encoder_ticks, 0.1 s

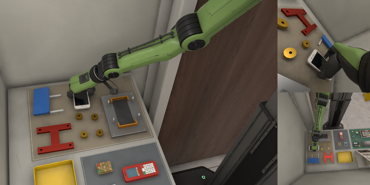R joints 20 17 39 -21 -3, 535 -386 839, 0 -31 -95, 100 -5 1, 35, tips 15 12 124, 15 80 125, 6 44 69, -10 40 61. Torso joints 945. Base. Camera 619 355 1706, -27 -61 -74, -95 28 11
2270,2238,2494,1810,2009,35,15,12,124,15,80,125,6,44,69,-10,40,61,945,0,0,2048

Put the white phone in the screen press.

2268,2239,2500,1806,2010,20,15,26,122,16,66,123,6,44,66,-10,41,58,945,0,0,2048
